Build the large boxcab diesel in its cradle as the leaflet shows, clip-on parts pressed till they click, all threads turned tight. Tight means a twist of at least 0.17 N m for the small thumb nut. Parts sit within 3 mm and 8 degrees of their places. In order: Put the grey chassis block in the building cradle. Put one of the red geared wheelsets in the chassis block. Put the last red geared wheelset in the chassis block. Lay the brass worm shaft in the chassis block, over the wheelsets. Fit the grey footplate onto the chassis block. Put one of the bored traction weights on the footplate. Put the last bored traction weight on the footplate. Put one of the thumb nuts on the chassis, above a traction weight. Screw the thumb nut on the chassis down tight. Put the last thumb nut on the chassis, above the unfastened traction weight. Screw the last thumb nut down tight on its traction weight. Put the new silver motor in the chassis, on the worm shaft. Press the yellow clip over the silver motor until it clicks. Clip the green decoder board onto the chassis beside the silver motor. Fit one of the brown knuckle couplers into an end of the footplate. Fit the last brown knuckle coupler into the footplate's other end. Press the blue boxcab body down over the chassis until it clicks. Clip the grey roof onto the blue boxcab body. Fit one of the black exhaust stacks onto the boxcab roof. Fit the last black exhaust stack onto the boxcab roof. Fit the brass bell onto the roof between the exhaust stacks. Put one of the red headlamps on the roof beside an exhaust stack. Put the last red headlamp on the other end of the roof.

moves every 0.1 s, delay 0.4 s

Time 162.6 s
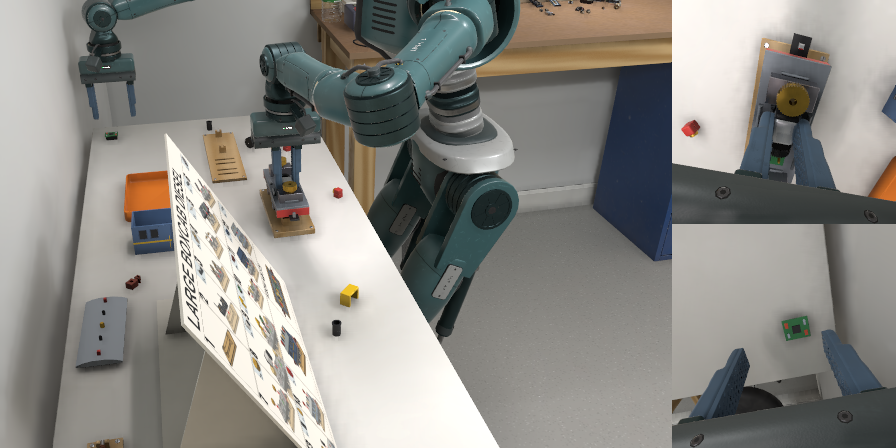C530 R381649625500600500403500477067e449580653 L480646533499600501403499477019e516585467

hold
hold
L500486500e499491499
L501473498500499500500e501485497
L505472489500496500500e512485492
L509478477500491500504e527486485
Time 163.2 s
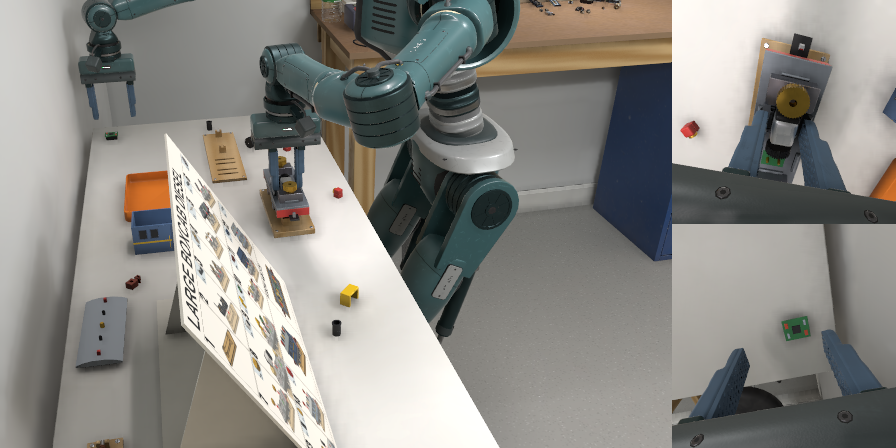C530 R381650625500600500403500477067e449580653 L480646533499600501403499477030e516586467

L514489464500487500500
L518500456500484500500
L520507453500482499500
L520508452500482499505
L519508451499482500500
